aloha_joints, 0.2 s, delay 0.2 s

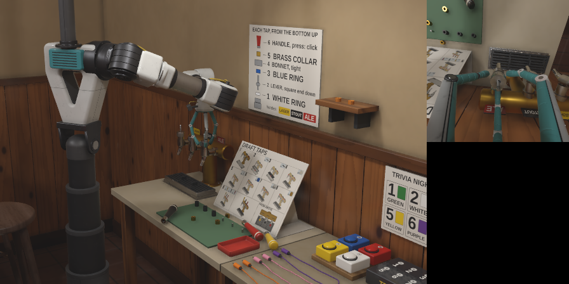R joints 61 40 -68 97 68 -95 18, 597 -208 237, 0 0 -100, 82 57 0, 47, tips 0 -30 200, 26 15 199, -26 15 200. Torso joints 528. Base. Camera -1595 -1310 882, 87 42 -25, 43 -90 0
[1.057, 0.691, -1.185, 1.694, 1.185, -1.660, 0.308, 0.27, 0.000, -0.030, 0.200, 0.026, 0.015, 0.199, -0.026, 0.015, 0.200, 0.528, 0.000, 0.000, 0.000]

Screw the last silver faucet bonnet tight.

[1.121, 0.712, -1.276, 1.695, 1.235, -1.608, -0.627, 0.26, 0.000, -0.030, 0.200, 0.026, 0.014, 0.199, -0.026, 0.014, 0.200, 0.527, 0.000, 0.000, 0.000]
